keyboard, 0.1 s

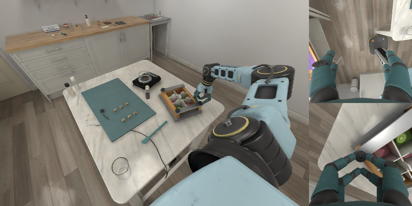R 300 560 575, 0 100 0, -97 0 25, 19, tips 19 -17 130, 19 18 131, -19 6 126, -19 -5 126. L -480 178 -109, 0 100 0, 85 0 53, 112, tips 19 66 131, 19 -66 131, -19 -66 131, -19 66 131. Base. Head -43 46. Camera 654, 0 71 70, 100 0 0

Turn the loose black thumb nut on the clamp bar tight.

R> d2 s2 e9 x15
